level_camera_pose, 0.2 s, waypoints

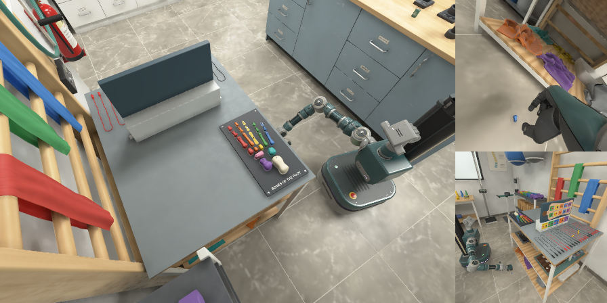R 305 1578 846, 0 100 -3, -76 -2 -65, 15, tips 15 26 124, 15 68 125, 6 44 74, -10 40 66, -22 40 58. Base. Camera 1692, -2 88 48, 100 2 0
R576895461500600497424498435015t500500500i500500500m500500500r500500500l500500500 B500500500

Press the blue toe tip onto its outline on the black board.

R575895461498600496417496444016t500499500i500501501l500499501
